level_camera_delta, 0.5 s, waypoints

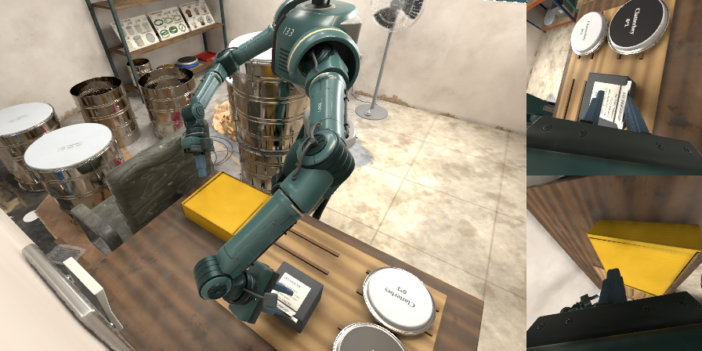R -227 628 724, 13 73 -67, 49 54 69, 0. L 24 641 292, 63 76 13, -50 53 -68, 35. Base. Camera 763, -2 66 75, 100 3 0

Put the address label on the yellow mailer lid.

R500500500 L492508490500500500479 B500500500
